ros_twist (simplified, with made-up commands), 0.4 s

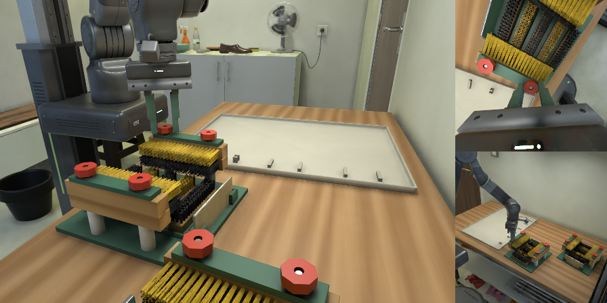R 394 -293 118, 1 0 -100, -88 -48 -1, 29. Base. Camera 693 -799 301, -30 88 -38, 95 32 -1

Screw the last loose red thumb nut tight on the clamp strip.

twist: {linear: {x: 0.000, y: 0.000, z: 0.000}, angular: {x: 0.00, y: 0.00, z: -0.41}}
gripper: {position: 0.016}
cmd_vel: {linear: {x: 0.000, y: 0.000}, angular: {z: 0.000}}
